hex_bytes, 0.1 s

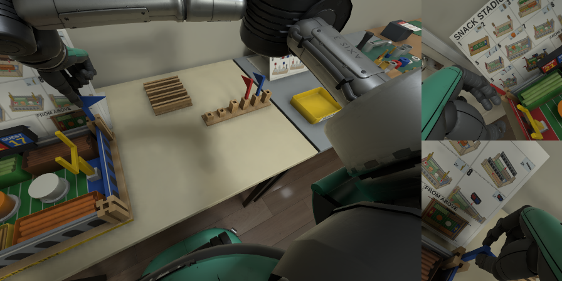R -278 284 301, 2 100 0, -45 1 90, 2, tips 22 36 125, 22 63 126, 7 43 74, -10 40 66, -22 39 60. L -526 170 44, 2 100 -1, 43 -2 -90, 22, tips 15 -28 124, 24 -65 126, 6 -65 126, -10 -40 66, -21 -39 59. Base. Head -26 48. Camera 462, 5 82 56, 100 -7 0

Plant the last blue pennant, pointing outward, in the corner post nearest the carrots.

7B37F97617FE7FF7B8D6C7E57E67FA7EB809800800800800800800800800800800800800800800800800C4C800800800800800800800800800800800800800800800800800800800800
